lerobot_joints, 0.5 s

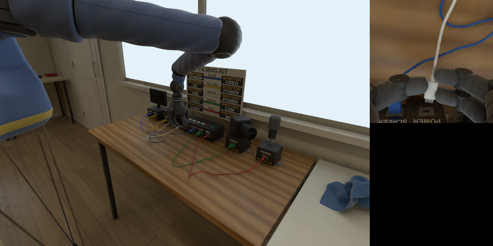R joints 80 52 -102 101 -65 -13 64, 748 -337 56, 11 6 -99, 30 95 9, 7, tips 0 -16 159, 15 12 159, -15 16 161. Torso joints 821. Base. Camera -227 -840 540, 84 39 -38, 42 -91 -1
{"j1.pos": 79.7, "j2.pos": 52.2, "j3.pos": -101.6, "j4.pos": 100.8, "j5.pos": -64.6, "j6.pos": -12.6, "j7.pos": 63.9, "grip.pos": 5, "thumb_x.pos": 0.0, "thumb_y.pos": -15.8, "thumb_z.pos": 158.7, "index_x.pos": 15.2, "index_y.pos": 12.1, "index_z.pos": 159.3, "middle_x.pos": -15.2, "middle_y.pos": 15.9, "middle_z.pos": 161.1, "t1.pos": 821.3, "forward.pos": 0.0, "left.pos": 0.0, "turn_left.pos": 0.0}

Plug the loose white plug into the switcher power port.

{"j1.pos": 79.4, "j2.pos": 48.3, "j3.pos": -102.6, "j4.pos": 94.2, "j5.pos": -66.9, "j6.pos": -10.6, "j7.pos": 59.9, "grip.pos": 0, "thumb_x.pos": 0.0, "thumb_y.pos": -1.8, "thumb_z.pos": 150.2, "index_x.pos": 15.2, "index_y.pos": 2.6, "index_z.pos": 154.4, "middle_x.pos": -15.2, "middle_y.pos": 1.4, "middle_z.pos": 154.0, "t1.pos": 821.3, "forward.pos": 0.1, "left.pos": 0.1, "turn_left.pos": 0.0}
